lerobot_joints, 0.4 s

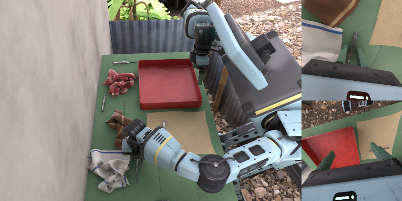R joints 154 35 -79 122 -55 99 -88, 347 -115 222, 0 0 -100, 0 100 0, 110. L joints 127 28 -93 71 93 -89 -52, 637 193 18, 0 0 -100, -100 8 0, 27. Torso joints 284. Base. Camera 611 736 974, -4 -68 -73, -100 6 0
{"right_j1.pos": 154.1, "right_j2.pos": 34.5, "right_j3.pos": -79.5, "right_j4.pos": 121.8, "right_j5.pos": -54.7, "right_j6.pos": 98.9, "right_j7.pos": -87.6, "right_grip.pos": 100, "left_j1.pos": 127.3, "left_j2.pos": 27.8, "left_j3.pos": -93.3, "left_j4.pos": 70.8, "left_j5.pos": 93.1, "left_j6.pos": -88.8, "left_j7.pos": -51.5, "left_grip.pos": 25, "t1.pos": 283.7, "forward.pos": 0.0, "left.pos": 0.0, "turn_left.pos": 0.0}

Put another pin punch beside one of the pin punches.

{"right_j1.pos": 154.0, "right_j2.pos": 34.6, "right_j3.pos": -79.6, "right_j4.pos": 121.9, "right_j5.pos": -54.8, "right_j6.pos": 98.8, "right_j7.pos": -87.6, "right_grip.pos": 100, "left_j1.pos": 126.7, "left_j2.pos": 27.7, "left_j3.pos": -93.1, "left_j4.pos": 70.7, "left_j5.pos": 92.6, "left_j6.pos": -88.5, "left_j7.pos": -51.6, "left_grip.pos": 25, "t1.pos": 284.2, "forward.pos": 0.0, "left.pos": 0.0, "turn_left.pos": 0.0}
